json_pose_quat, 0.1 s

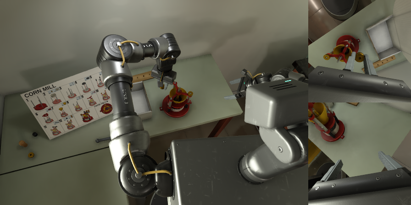R 586 -260 136, 31 54 -79, 87 -50 0, 108. L 555 137 252, -1 0 -100, 51 86 0, 25. Base. Camera -38 243 1128, 49 -6 -87, -7 -100 2
{"right": {"position": [0.586, -0.260, 0.136], "rotation": [0.164, -0.818, -0.472, -0.283], "gripper": 0.108}, "left": {"position": [0.555, 0.137, 0.252], "rotation": [0.004, -0.262, -0.965, -0.001], "gripper": 0.025}, "base": [0.000, 0.000, 0.000]}

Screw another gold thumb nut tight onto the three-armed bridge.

{"left": {"position": [0.604, 0.089, 0.250], "rotation": [0.000, -0.203, -0.979, -0.001], "gripper": 0.016}}
